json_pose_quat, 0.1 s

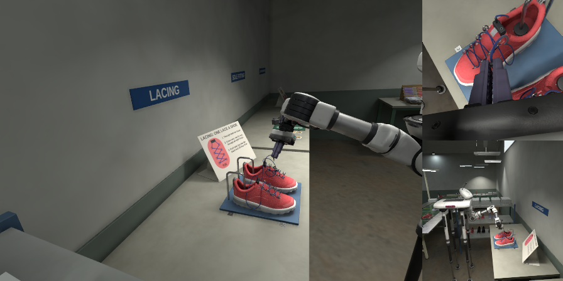R 682 -207 233, 28 61 -74, 91 -40 2, 4. Base. Camera 564 745 639, 40 -86 -32, -92 -39 -9
{"arm": {"position": [0.682, -0.207, 0.233], "rotation": [0.191, -0.780, -0.511, -0.307], "gripper": 0.004}, "base": [0.000, 0.000, 0.000]}

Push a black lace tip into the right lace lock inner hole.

{"arm": {"position": [0.709, -0.178, 0.218], "rotation": [0.213, -0.776, -0.484, -0.343], "gripper": 0.000}}
